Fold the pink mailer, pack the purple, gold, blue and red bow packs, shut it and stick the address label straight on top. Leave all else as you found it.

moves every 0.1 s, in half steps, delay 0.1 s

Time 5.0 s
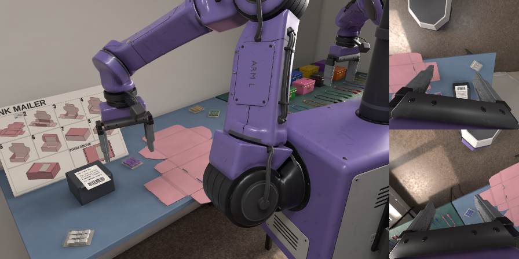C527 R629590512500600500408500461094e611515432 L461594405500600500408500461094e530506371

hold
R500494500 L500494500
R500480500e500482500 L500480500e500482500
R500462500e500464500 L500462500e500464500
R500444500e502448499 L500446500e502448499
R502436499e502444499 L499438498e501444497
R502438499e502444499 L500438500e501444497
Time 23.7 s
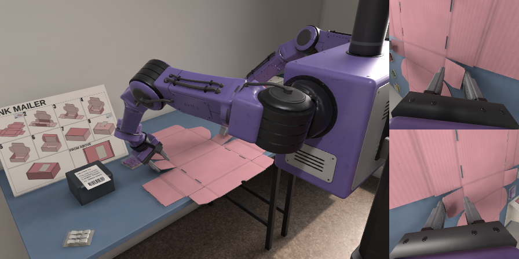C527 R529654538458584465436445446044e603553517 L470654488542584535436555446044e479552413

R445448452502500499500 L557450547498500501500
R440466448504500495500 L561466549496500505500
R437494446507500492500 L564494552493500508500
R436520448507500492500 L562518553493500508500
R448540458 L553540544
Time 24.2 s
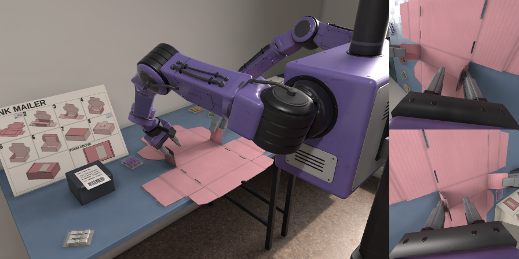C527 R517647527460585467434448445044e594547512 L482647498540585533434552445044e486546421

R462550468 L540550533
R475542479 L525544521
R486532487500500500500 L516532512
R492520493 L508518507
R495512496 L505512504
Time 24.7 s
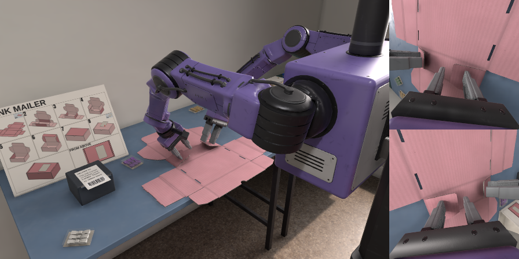C527 R511655522461587468434450445044e588554509 L489655503538587532434550444044e490553426

R496510497 L503510501
hold
R499506498 L500506500
R500502500499500498500 L500502500500500500500
R505484504503500496500 L495484496496500505500
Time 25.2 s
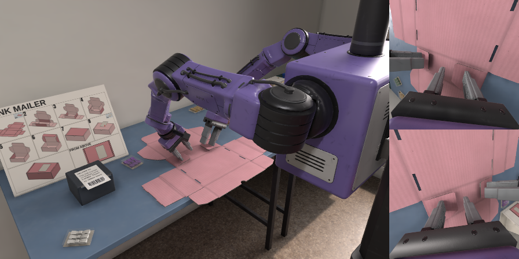C527 R510656521461587468434450444044e588555508 L489656504538587532433550444044e490554426

R512464509508500489500 L487464489491500509500
R529446525516500480500 L471446475484500520500
R546438534523500472500 L457438462477500528500
R556438545528500467500 L446438454472500533500
R557436547529500466500 L443436453471500534500
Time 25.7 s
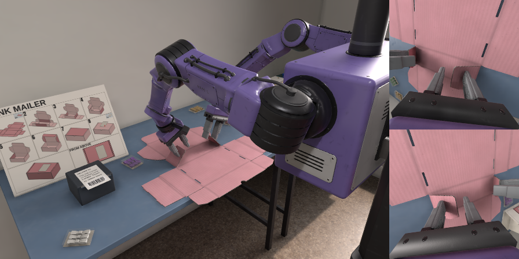C527 R515648525472593477428464440044e586541504 L484648499528593524429536440044e494541427

R547430536522500472500 L456430460478500526500
R540428515515500481500 L477428462484500517500
R563450473509500488500 L516450432491500512500
R592484430507500492540 L549484396491500509540
R616524403507500492540 L573524370491500509540
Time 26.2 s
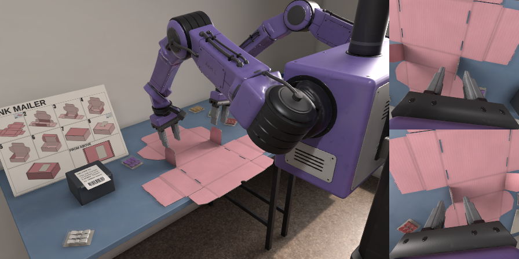C527 R526635528487599490424484437044e587525496 L479635489513599511424517437047e502524425

R620550394506500490538 L581550363491500509532
R617572396506500490500 L580572366491500509500
R611584402506498490500 L577584372492500507500
R601582409506500490500 L571584382492502507500
R589572420505500493500 L563574398494502506500
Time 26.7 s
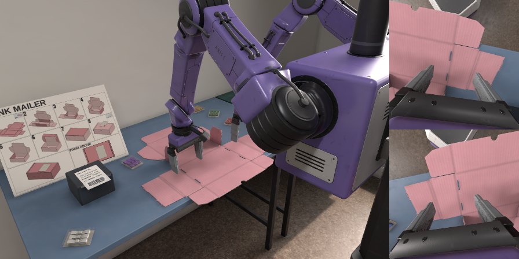C527 R551648507493600495423491436094e586518490 L496648461506600506424509436094e508518424

R567554439503500494500 L549554422496500505500
R547536456 L533536448497500504500
R524520478 L519520472
R510510490 L508508489498500501500
L501502497
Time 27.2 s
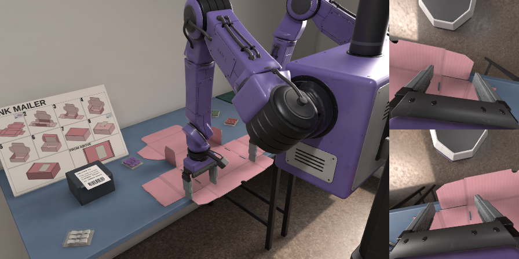C527 R562657497496600497423495436094e583521489 L504657448503600503423505436094e510521428

hold
hold
hold
L500500500
Le491500496
hold
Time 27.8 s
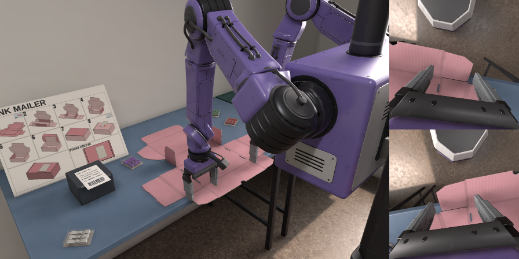C527 R562657496497600497423495436094e583521489 L504657448503600503423504436094e509521427

Le481502490
Le478502489
Le475502486
Le475502486
Le475504486
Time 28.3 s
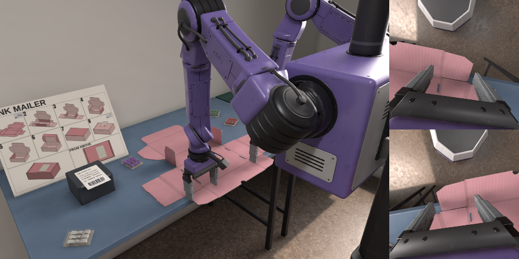C527 R562657496497600497423495436094e583521489 L504657448503600503423504436094e505521425

hold
Re505500504
Re509500513
Re514500517
Re516502521
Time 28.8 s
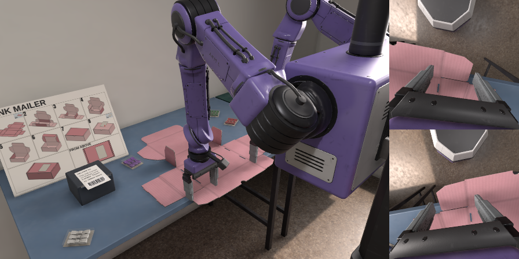C527 R562657496497600497423495436094e584521490 L504657448503600503423504436094e503521424

Re516502521
Re517502523
Re518504525
R500508500e510510519 L500508500
R498518496e498518513 L500518500
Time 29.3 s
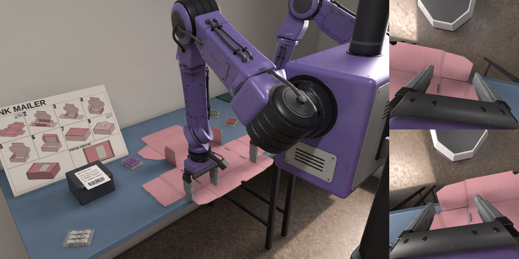C527 R562658496497600497423495436094e587522495 L504658448503600503423504436094e503522424

R497524495e489522506 L502524499
R495522496e487520500 L502524499
R494516494e487514498 L504518503
R492508493e490508494 L508508507e501510506
R490504490e489504492 L512502509
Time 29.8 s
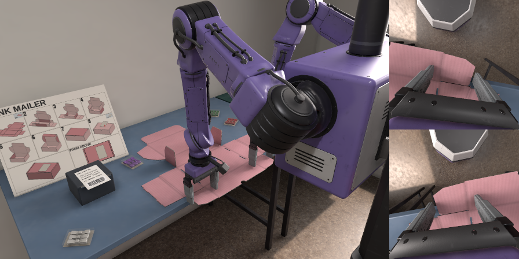C527 R562661496497600497423496436094e585525495 L505661448503600503423504436094e503525427

R486504487500500500500e492504493 L515502510
R487500489 L512500509
R488496491497500504500 L509494509
R487490489499500503500 L512488509
R488484491500500500500 L512484509498500501500
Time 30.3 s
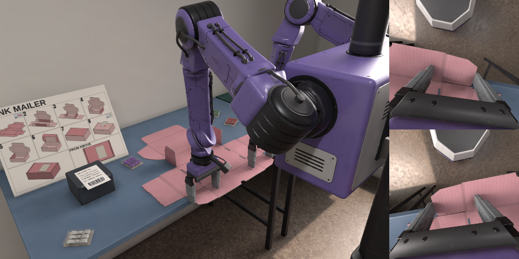C527 R561661495498600498423497436094e584525493 L506661449502600502423502436094e505524427

R485478490504500495500 L513480511496500505500
R482474487506500494500 L517476514495500507500
R481474485507500492500 L518474517493502508500
R477474483509500491500 L521474518493502508500
R473476480509500491500 L523476522491500509500
